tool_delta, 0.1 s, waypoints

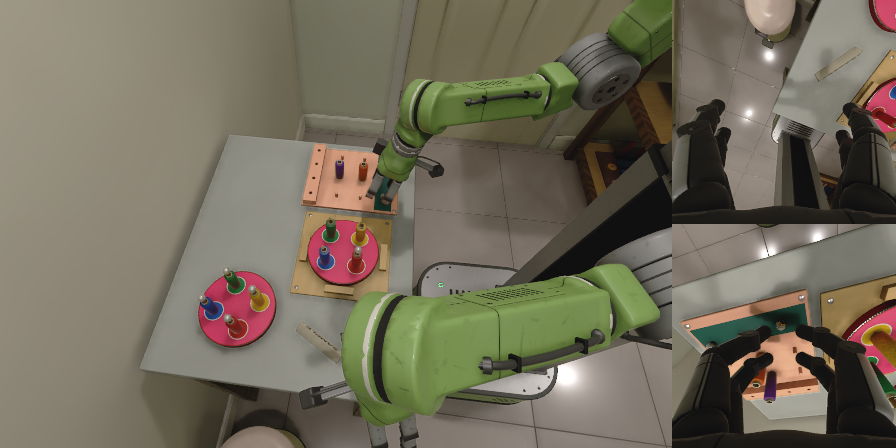R 98 653 484, -20 98 7, -35 0 -94, 26, tips 18 -21 147, 18 21 146, -18 22 146, -18 -21 147. L 49 532 57, 1 100 0, -26 0 96, 126, tips 18 74 147, 18 -74 147, -18 -74 147, -18 74 147. Base. Camera 696, -1 86 51, 100 1 0

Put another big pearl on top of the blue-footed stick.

R498502500500512496501i500500500m500499500r500500500 L500499500499500501500 B500500500
